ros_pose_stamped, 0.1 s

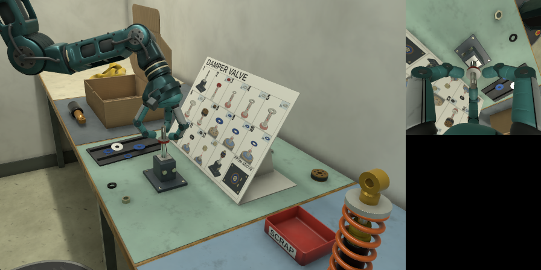R 290 -360 128, 0 0 -100, 1 100 0, 37, tips 0 -27 136, 23 13 136, -23 13 136. Base. Camera -282 -906 501, 73 54 -42, 61 -80 3
pose: {position: {x: 0.2900, y: -0.3604, z: 0.1278}, orientation: {x: 0.006, y: 1.000, z: -0.001, w: 0.000}}
gripper: {position: 0.0372}
thumb: {thumb_x: 0.0000, thumb_y: -0.0272, thumb_z: 0.1360}
index: {index_x: 0.0232, index_y: 0.0134, index_z: 0.1364}
middle: {middle_x: -0.0231, middle_y: 0.0133, middle_z: 0.1364}
base: {forward: 0.0000, left: 0.0000, turn_left: 0.000}

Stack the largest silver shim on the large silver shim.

pose: {position: {x: 0.2899, y: -0.3603, z: 0.1516}, orientation: {x: 0.006, y: 1.000, z: -0.001, w: 0.000}}
gripper: {position: 0.0370}
thumb: {thumb_x: 0.0000, thumb_y: -0.0271, thumb_z: 0.1360}
index: {index_x: 0.0235, index_y: 0.0131, index_z: 0.1363}
middle: {middle_x: -0.0234, middle_y: 0.0131, middle_z: 0.1363}
